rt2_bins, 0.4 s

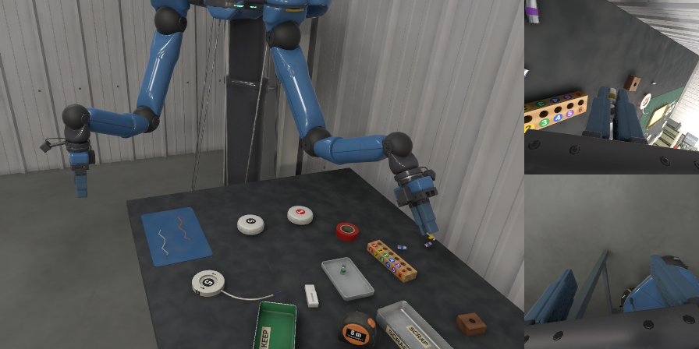R 587 -235 18, 13 1 -99, -66 -75 -9, 94. L 470 773 113, 45 54 -71, 45 54 71, 11. Camera 1443 695 712, -82 -32 -48, -39 92 5

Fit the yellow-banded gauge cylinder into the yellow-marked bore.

0 128 128 128 128 128 128 0 126 110 129 86 102 163 255
